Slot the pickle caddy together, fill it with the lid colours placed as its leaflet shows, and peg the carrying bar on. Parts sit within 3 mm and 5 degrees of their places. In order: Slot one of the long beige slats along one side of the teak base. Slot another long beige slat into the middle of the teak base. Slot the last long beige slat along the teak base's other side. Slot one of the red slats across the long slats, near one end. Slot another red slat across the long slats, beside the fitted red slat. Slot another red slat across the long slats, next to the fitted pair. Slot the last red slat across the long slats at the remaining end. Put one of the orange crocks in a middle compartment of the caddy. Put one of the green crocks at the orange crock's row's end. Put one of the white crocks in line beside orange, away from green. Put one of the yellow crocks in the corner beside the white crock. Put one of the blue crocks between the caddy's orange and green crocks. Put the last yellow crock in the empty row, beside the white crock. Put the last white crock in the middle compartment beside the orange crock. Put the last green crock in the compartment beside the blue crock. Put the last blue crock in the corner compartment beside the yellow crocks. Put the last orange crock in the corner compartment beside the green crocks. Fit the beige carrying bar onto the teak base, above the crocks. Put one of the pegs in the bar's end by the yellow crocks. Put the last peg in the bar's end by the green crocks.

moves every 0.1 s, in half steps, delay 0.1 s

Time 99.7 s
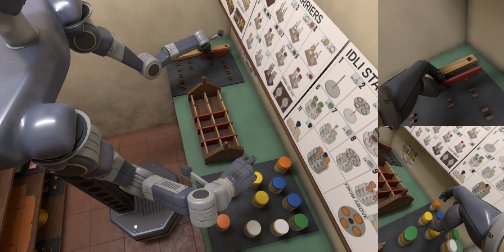C558 R532674313527593526568463564071t515504625i523590626m506590625r490540566l479539560e447680310 L519722511529595506521500402001t515462625i525447626m506446625r490460559l479460553e448667430

L487442483i497510496r500499498l500499499
L471438465
L458440448
L452440436498502498500r499499499l500499499
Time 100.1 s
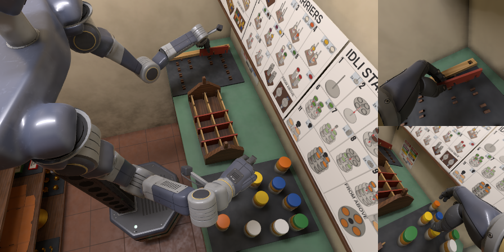C558 R532674313527593526568463564071t515504625i523590626m506590625r490540566l479539560e447680310 L516712507529595506521500402001t515462625i525447626m506445625r490459557l478459552e445670426

L453442426496502496500
L455446420494502496500
L461450416492502494500
L467454413490504492500
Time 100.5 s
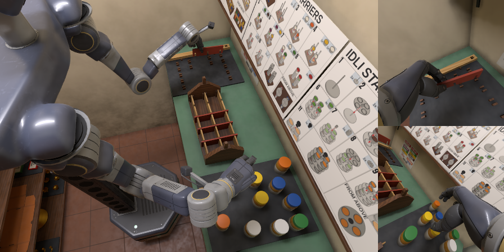C558 R532674313527593526568463564071t515504625i523590626m506590625r490540566l479539560e447680310 L506699491532595504520498402001t515462625i525448626m506445625r490458556l478458551e435676417

L473458409490504490500
L476460405488504488500
L478462403488504488500
L482464403488504490500
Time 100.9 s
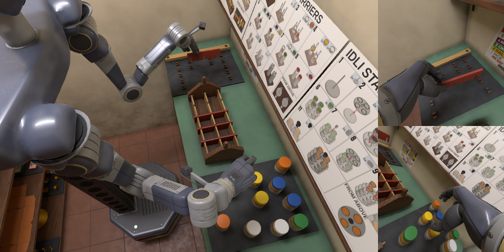C558 R532674313527593526568463564071t515504625i523590626m506590625r490540566l479539560e447680310 L500689471539592497517490402001t515462625i525448626m506445625r490458556l478458551e426680411

L486470403488504490500
L494476400488504490500
L502484398490504492500
L510492396492504494500
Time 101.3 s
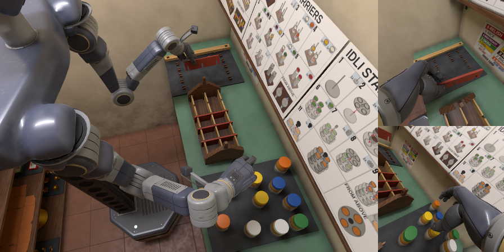C558 R532674313527593526568463564071t515504625i523590626m506590625r490540566l479539560e447680310 L498683449547588489513481403001t515462625i525448626m506445625r490458556l478458551e418681408

L514500396494502496500
L516506399
L517524411502500502500
L515546431510498510500i496510496r500499500
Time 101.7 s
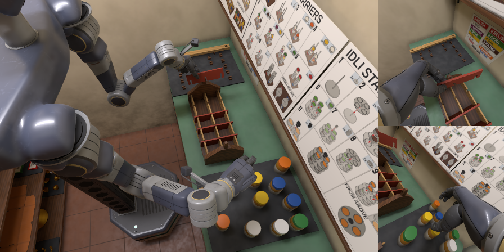C558 R532674313527593526568463564071t515504625i523590626m506590625r490540566l479539560e447680310 L501682427549586485511477403001t515462625i525448626m506445625r490458556l478458551e417681407

L510562456515494519500
L505570478519492523500
L502568492519492523500
L500556498517494519500
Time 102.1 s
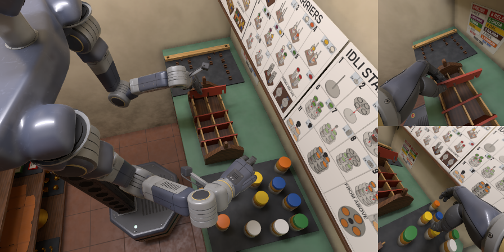C558 R532674313527593526568463564071t515504625i523590626m506590625r490540566l479539560e447680310 L503695416539592497517489402001t515462625i523447626m506445625r490457556l478458551e420681406

L498536500512496512500
L498514500
L498502500
L498500500500500500500
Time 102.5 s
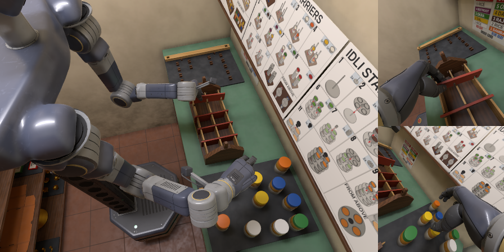C558 R532674313527593526568463564071t515504625i523590626m506590625r490540566l479539560e447680310 L503704416529595506521500402001t515462625i523447626m506445625r490457556l478458551e422681405

hold
L498498500
L498504502498496498500
L500512504492488494500
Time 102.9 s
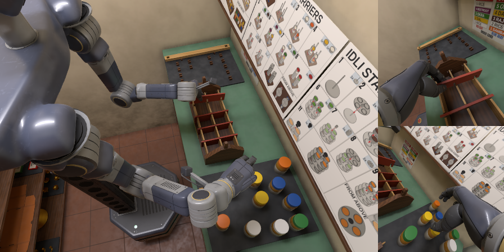C558 R532674313527593526568463564071t515504625i523590626m506590625r490540566l479539560e447680310 L503704416529595507521500402001t515462625i523447626m506445625r490457556l478458551e422681405

L502520506492488494500
L500520504496494496500
L498524502
L498528500
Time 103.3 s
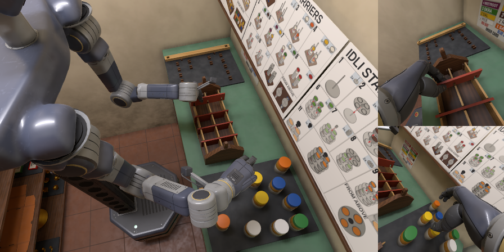C558 R532674313527593526568463564071t515504625i523590626m506590625r490540566l479539560e447680310 L504709417532595505528495404001t515462625i523447626m506445625r490457556l478458551e422681405

L498530500
L498530500
L496530502
L496526502
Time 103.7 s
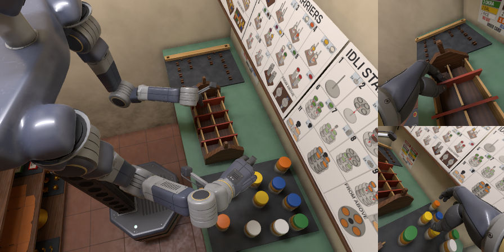C558 R532674313527593526568463564071t515504625i523590626m506590625r490540566l479539560e447680310 L504716417532595505528495404001t515462625i523447626m506445625r490457556l478458551e420681406

L498520500
L498514500
L498508500
hold
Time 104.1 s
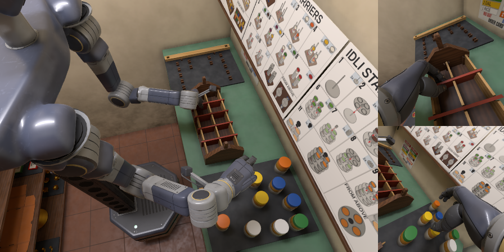C558 R532674313527593526568463564071t515504625i523590626m506590625r490540566l479539560e447680310 L504720417532595505528495404001t515462625i523447626m506445625r490457556l478458551e419681406

hold
R489512482498514504500t500502500i500497500m500497500 Lt503489496i498508497m500504498
R477524461496526510500t500503500i500499500 Lt501496499i500503499m500501499
R472528453494532512500t501516499i500493500m500492499r500501498l500500498 Lt500501500i500499500m500499500
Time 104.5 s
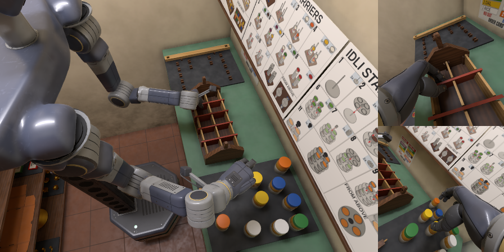C558 R530676310526594523573465559069t515505625i523588626m506588625r490540566l479539560e446680310 L504720417532595505528495404002t515463625i523447626m506445625r490457556l478458551e419681406

R472528451494534512500t500503500i500496500m500496500r500500501l500500501 Lt500502500i500498500m500498500
R472530451494534512500t500501500i500496500r500500501l500500501 Lt500503500i500497500m500497500
R474532451494534512500l500500501 L498496502t500504500i500496500m500496500
R474534451494534512500 L498472502496502496500t500505500i500492500m500495500r500502503l501502502
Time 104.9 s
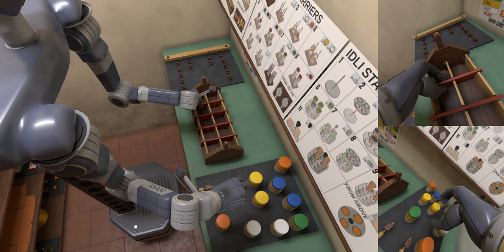C558 R524683299522597513588475540058t515511625i523584626m506584625r490540566l479539560e436682309 L504720417532595505528495404007t515466625i524444626m506442625r490457556l478458551e419681406

R474540449494532512500 L496442502492504490500t500503499r500502506l500501503
R476554451494528510500 L494418506491506486500i500496499r500502506l501502506
R482566455494524510500 L494408512490510488500r500500502l500501504
R489564468496514506500 L493408526500518494500r500500502l500500502
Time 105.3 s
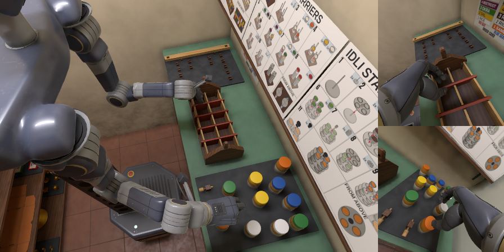C558 R519694287515599504597484519058t515511625i523583626m506584625r490540566l479539560e426682307 L504706417540592498523488403016t515469624i524438625m506438625r490459562l479460556e417681406

R497552482498506502500 L493418538510526500500r500501503l500500502
R498528492 L492440544516528507500
R498508498 L490458548520528511500r500500502
L486468552520528511500r500499502l501500501
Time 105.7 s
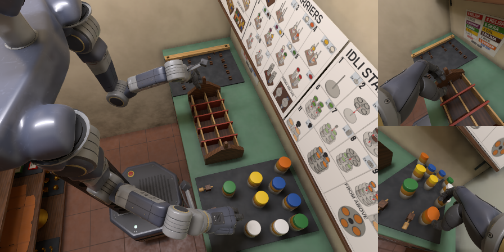C558 R519704283513599502598486514058t515511625i523583626m506584625r490540566l479539560e421681307 L502690425537593497504495400016t515469624i524437625m506438625r490460565l478461558e417681407

L484472555520528511500t500502500i500498500m500497500
L480478559520530509500l500500501
L477484565518530509500t500505500i500495500m500495500
L473490575516532507500
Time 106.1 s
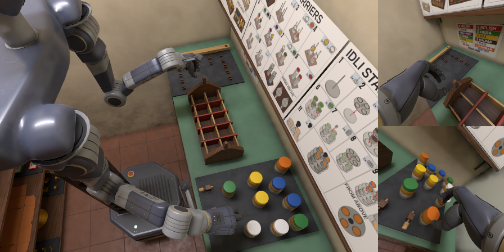C558 R518704283514599502598486514058t515511625i523583626m506584625r490540566l479539560e421681307 L498685438530595504482509402021t514471624i524435625m506435625r490459566l479461559e413682408

L469496583516534505500t501504500i500496500m500496500
L465502589514534505500t501503500i500497500m500496500
L462506591512534504500t500505500i500496500m500495500
L460506593512534504500i500496500m500496500
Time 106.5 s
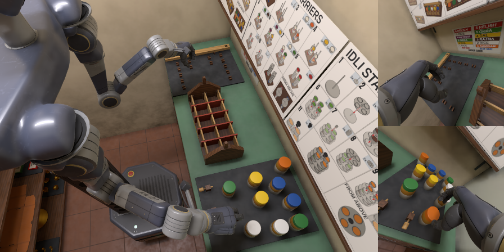C558 R518703283514599502598486514058t515511625i523583626m506584625r490540566l479539560e421681307 L492685457526596507457518411031t515476624i524430625m506430625r490459566l478461559e405682406

L460506593514534505500t500505500i500496500m500496500
L462506591514532503500t500505500i500495500m500495500
L467504583512530502500
L471504567510526502500
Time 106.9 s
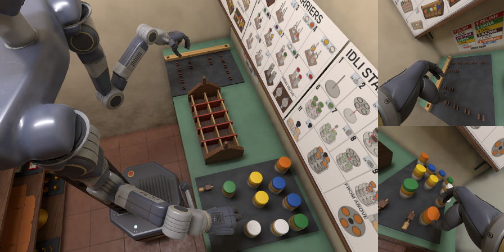C558 R518703283514599502598486514058t515511625i523583626m506584625r490540566l479539560e421681307 L484686478525596509436524427043t515482624i524425625m506424625r490459566l478461559e406682405

L478504549508520502500
L487502526
hold
L498498500500500500500
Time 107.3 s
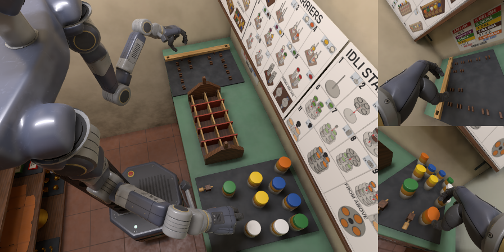C558 R519703284514599502598486515058t515511625i523583626m506584625r490540566l479539560e421681307 L480687487525596510428526436045t515483624i524423625m506423625r490459566l478461559e413682408

hold
hold
R500514500
R500530498
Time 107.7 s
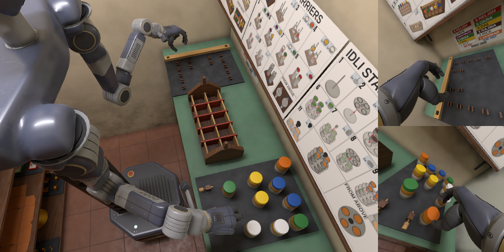C558 R519704283514599502598486514058t515511625i523583626m506584625r490540566l479539560e421681307 L480687487525596510428525436045t515483624i524423625m506423625r490459566l478461559e414682408

R498534498t500504500i500498500m500498500r500500499l500500499 L498498498
R498532500t500503500i500497500m500497500r499500500l501500500
R498524500t499510500i500489500m500489500r499500500
R498514500t500503500i500498500m500498500r500501500
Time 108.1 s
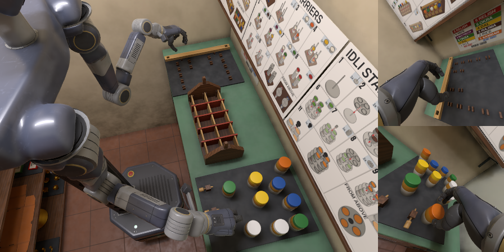C558 R519711283513599502598486514053t516513625i523581626m506581625r490540566l479539560e419681307 L480687487525596510428526436045t515483624i524423625m506423625r490459566l478461559e414682408

R498508500t500508499i500497499m500496499r501500498l500500498
R498506500t501512498i500497499m500497499r500500497
Rt501512498i500495499m500495499r500500497l501500497
Rt501513498i500493500m500493499r500500497
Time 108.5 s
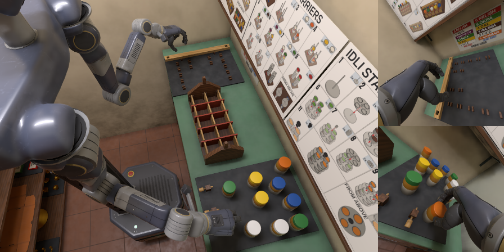C558 R519713283514599502598486515041t515520624i524576625m506576625r490540563l479539557e418681306 L480687487525596510428526436045t515483624i524423625m506423625r490459566l478461559e414682408

Ri499492499m500492499r500500497l501501497
Rt501513498r500500497
R498496500r500500497l500500498
R498472500t501514497r500501497l500500498
R498442498l500500498
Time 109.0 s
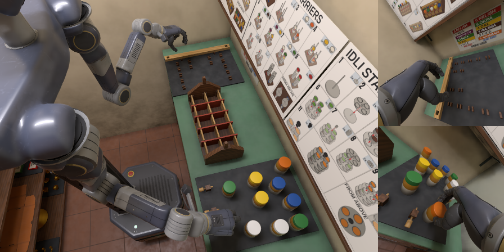C558 R519713283513599502598486515040t515520624i523574625m506575625r490540560l479540554e418681306 L480687487525596510428525436045t515483624i524423625m506423625r490459566l478461559e414682408

R500414500
R502400506r500501498l500501498
R507402522
R514414541502498500500
